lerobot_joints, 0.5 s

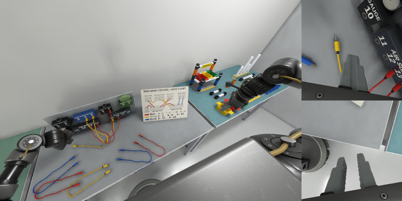R joints 55 102 -60 115 -69 8 78, 329 -583 341, 21 12 -97, 48 -88 0, 20. L joints 31 35 -29 82 -60 -60 136, 601 386 118, 42 16 -89, 74 -63 24, 0. Torso joints 916. Base. Head -21 46. Camera 126 -30 811, 65 -25 -72, -37 -93 0
{"right_j1.pos": 54.6, "right_j2.pos": 102.4, "right_j3.pos": -59.5, "right_j4.pos": 115.4, "right_j5.pos": -69.2, "right_j6.pos": 7.9, "right_j7.pos": 78.0, "right_grip.pos": 18, "left_j1.pos": 31.5, "left_j2.pos": 35.4, "left_j3.pos": -29.5, "left_j4.pos": 81.8, "left_j5.pos": -60.1, "left_j6.pos": -59.7, "left_j7.pos": 135.9, "left_grip.pos": 0, "t1.pos": 915.9, "forward.pos": 0.0, "left.pos": 0.0, "turn_left.pos": 0.0, "pan.pos": -21.5, "tilt.pos": 45.8}

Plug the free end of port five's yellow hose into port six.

{"right_j1.pos": 54.6, "right_j2.pos": 102.5, "right_j3.pos": -59.6, "right_j4.pos": 115.4, "right_j5.pos": -69.2, "right_j6.pos": 7.9, "right_j7.pos": 78.0, "right_grip.pos": 18, "left_j1.pos": 31.5, "left_j2.pos": 35.3, "left_j3.pos": -29.7, "left_j4.pos": 82.0, "left_j5.pos": -60.1, "left_j6.pos": -60.4, "left_j7.pos": 135.9, "left_grip.pos": 18, "t1.pos": 915.9, "forward.pos": 0.2, "left.pos": 0.0, "turn_left.pos": 0.0, "pan.pos": -21.4, "tilt.pos": 45.8}
